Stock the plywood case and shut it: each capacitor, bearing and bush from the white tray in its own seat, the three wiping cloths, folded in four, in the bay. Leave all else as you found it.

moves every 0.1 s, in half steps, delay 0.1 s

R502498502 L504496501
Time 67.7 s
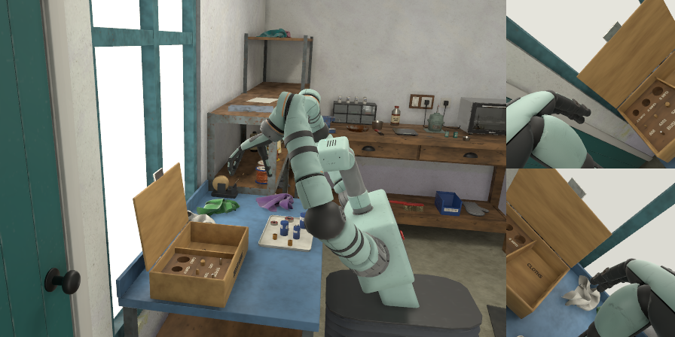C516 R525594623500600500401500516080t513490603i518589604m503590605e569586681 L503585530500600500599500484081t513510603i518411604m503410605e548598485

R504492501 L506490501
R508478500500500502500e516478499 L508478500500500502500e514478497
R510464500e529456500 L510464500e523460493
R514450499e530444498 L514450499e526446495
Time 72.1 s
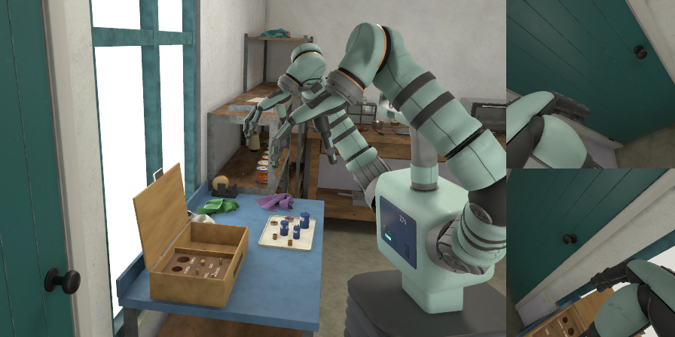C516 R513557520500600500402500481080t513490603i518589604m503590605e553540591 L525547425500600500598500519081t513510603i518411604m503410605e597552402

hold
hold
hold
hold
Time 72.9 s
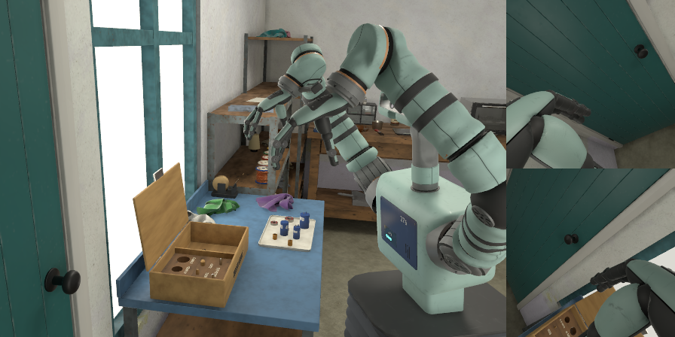C516 R513558518503600497402503483080t513490603i518589604m503590605e552540592 L526547424500600500598500519081t513510603i518411604m503410605e597552402

R495526505480512480500e485518517
R495534505474518472500e486522521
R495538505469524467500e480530524
R495542505466528460500e477536529
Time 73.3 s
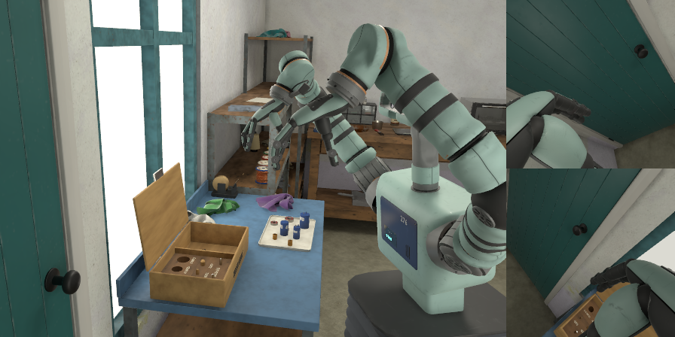C516 R513566518521595477402520494080t513490603i518589604m503590605e549546596 L525547424500600500598500519081t513510603i518411604m503410605e597552402

R495544507462536452500e478540535
R496546509459544445500e479546539
R496546511457550439500e482552542
R493544514458556431500e487554545
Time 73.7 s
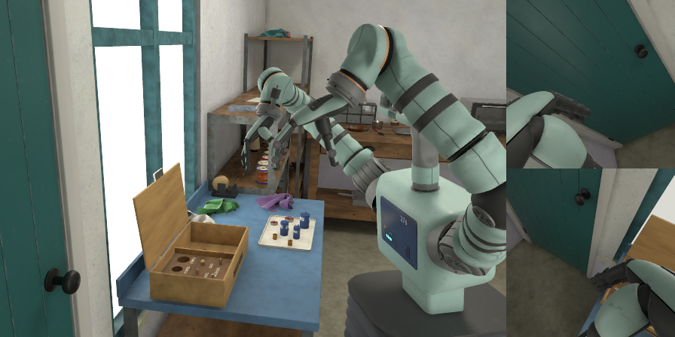C516 R512575518542569441420559512080t513490603i518589604m503590605e545555605 L525547424500600500598500519081t513510603i518411604m503410605e597552402

R491542518458564421500e491556547
R488538523458570410500e498560551
R483536530460576402500
R477536537464580391500
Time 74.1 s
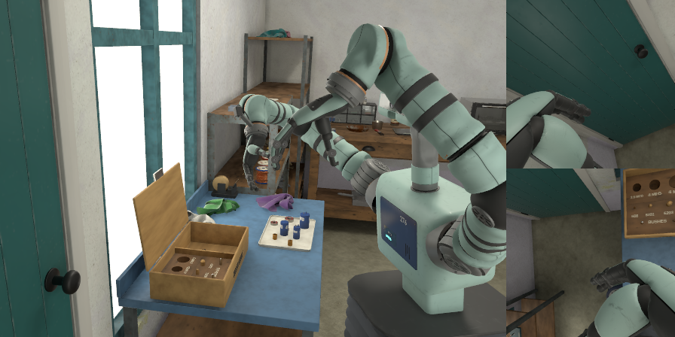C516 R508583522529518406483598513080t513490603i518589604m503590605e545568617 L525547424500600500598500519081t513510603i518411604m503410605e597552402

R471536547466582382500
R467538558469584374500
R465544568469584365500e539548551
R464550576467584356500e547544550
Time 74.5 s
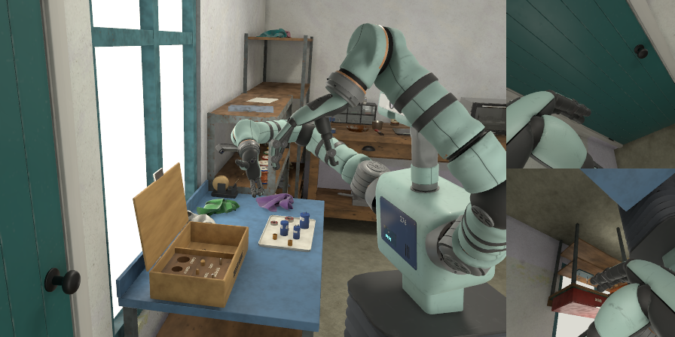C516 R498592534467495406568568473080t513490603i518589604m503590605e552579629 L525547424500600500598500519081t513510603i518411604m503410605e597552402

R466556586464582350500e554530544
R470562594461580347500e559520539
R477568600457580345500e564508534
R486572605449580345500e565500528
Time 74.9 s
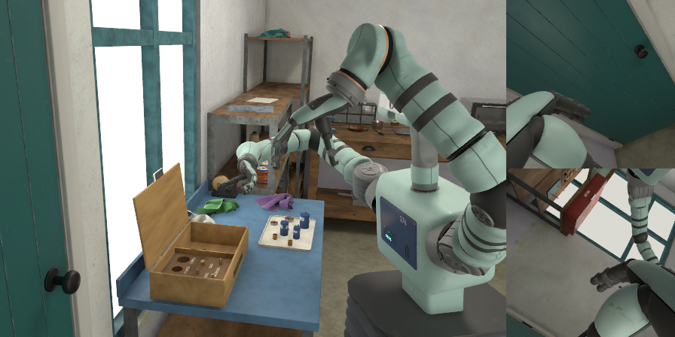C516 R489607556433539437553467422080t513490603i518589604m503590605e566583639 L525547425500600500598500519081t513510603i518411604m503410605e597552402

R493572609441584348500
R493574618439592355500
R486572625449604376500
R486566625472604408500e542468498
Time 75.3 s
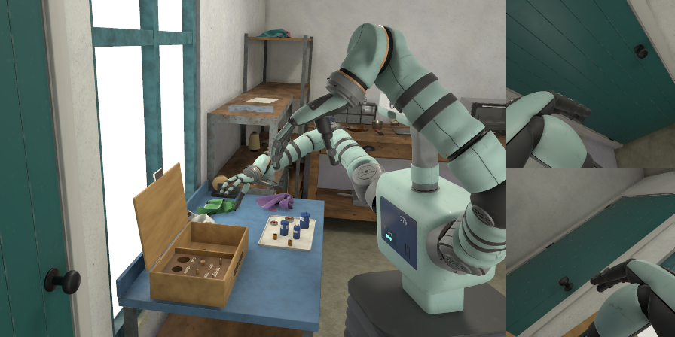C516 R487626582460577451440437451080t513490603i518589604m503590605e580579642 L525547425500600500598500519081t513510603i518411604m503410605e597552402

R493554618493596432500e531466492
R508546611505586444500
R527540607508582449500
R545534601511578453500
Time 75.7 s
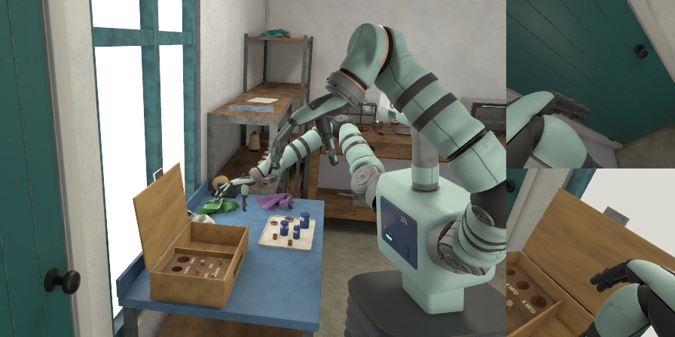C516 R489638608474593473403475509080t513490603i518589604m503590605e586572640 L525547425500600500598500519081t513510603i518411604m503410605e597552402

R559526592514574456500
R571520582516568458500e509472486
R580510572519562462500
R581502561519556464500
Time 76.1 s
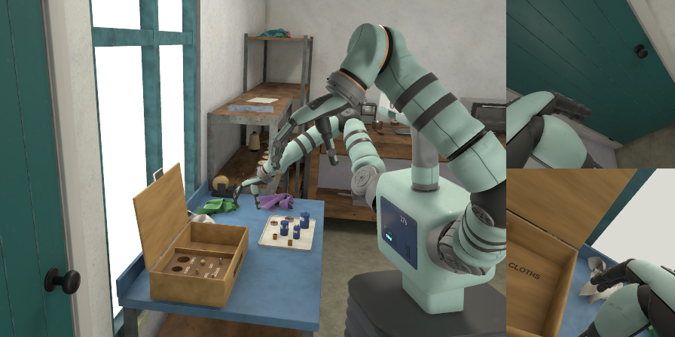C516 R505644628496600492417501556080t513490603i518589604m503590605e590565637 L525547425500600500598500519081t513510603i518411604m503410605e597552402

R581494551520552466500
R578488542520546469500
R572484535521538473500
R567480528519532474500e498488492
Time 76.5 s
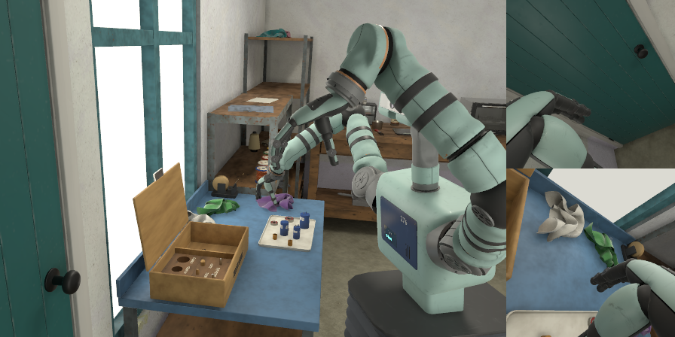C516 R522643639518598505444506582080t513490603i518589604m503590605e591560633 L525547425500600500598500519081t513510603i518411604m503410605e597552402

R559478521518526476500e499494494
R548478517517520480500e497494495
R539480513515516485500e495494495
R532480508512514487500e495494495
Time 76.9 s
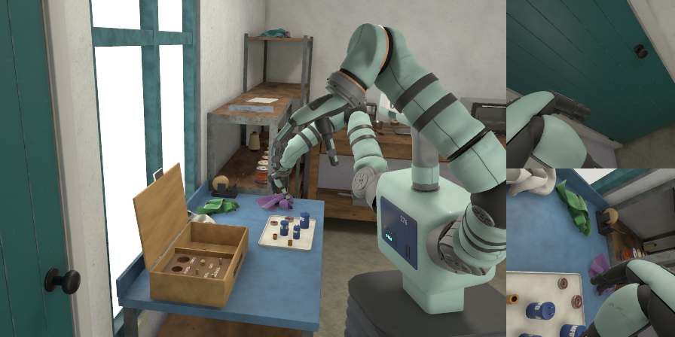C516 R534639643534593512460503591080t513490603i518589604m503590605e591557632 L525547425500600500598500519081t513510603i518411604m503410605e597552402

R524484506508510490500e495498497
R515488503507506493500
R509494502
hold
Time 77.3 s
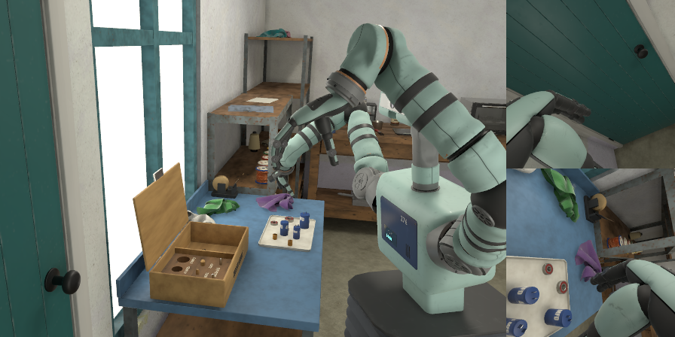C516 R538637644540591515465500594080t513490603i518589604m503590605e591556631 L525547425500600500598500519081t513510603i518411604m503410605e597552402

hold
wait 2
R504496497
R504494497
hold
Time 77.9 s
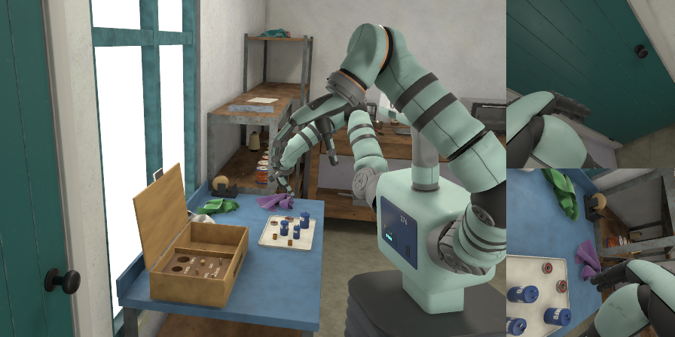C516 R538636644540591515465500594080t513490603i518589604m503590605e591556630 L525547425500600500598500519081t513510603i518411604m503410605e597552402

hold
R509506504497498507500t500501501i500499501m500498500
R516518507494496513500t500505501i500497501
R520528510493492518500t500518504i500489503m500494501
